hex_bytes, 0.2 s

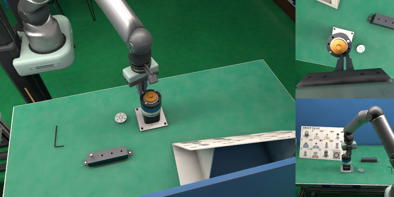R -31 680 561, 0 100 0, -85 0 -53, 7. Camera 827, -1 79 61, 100 2 0

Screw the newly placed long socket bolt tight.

7FB7F380080180198AFFE
